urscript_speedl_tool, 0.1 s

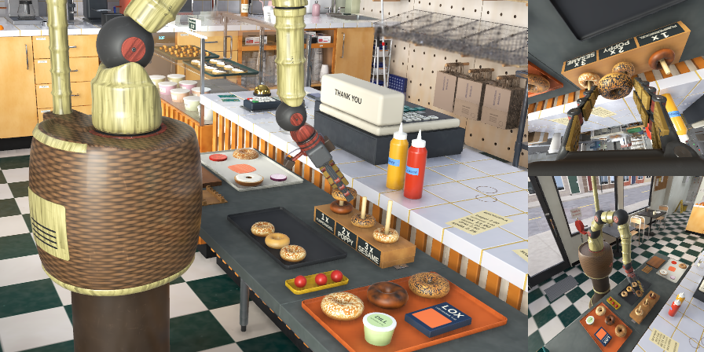R 247 656 1817, 58 79 21, -21 -10 97, 66. Base. Camera 1674, 1 33 95, 100 -4 0

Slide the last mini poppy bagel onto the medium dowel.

speedl(in_tool([-0.162, 0.052, 0.069, -0.30, 0.04, -0.34]), a=5)
rq_move(128)
set_base([0.000, 0.000, 0.00])
